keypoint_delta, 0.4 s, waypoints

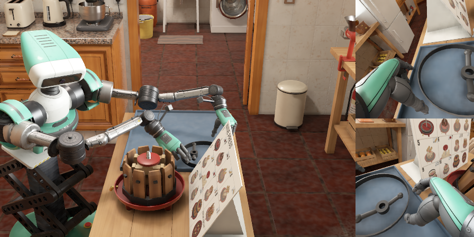R 15 974 1541, 41 87 27, 56 -1 -83, 60, tips 15 9 124, 23 84 125, 7 84 126, -10 40 66, -21 39 59. L 190 974 1667, -13 99 -9, -57 0 82, 71, tips 15 12 123, 16 -103 125, 7 -44 75, -10 -40 66, -22 -39 60. Base. Camera 1030, 0 46 89, 100 0 0

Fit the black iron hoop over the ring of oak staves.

R500500500496500506504500494t500481499i494520499m499461461r500500499l500500500 L500500500497500503503500496t500499501i500497499m500500500r500500499l500500500 B500500500
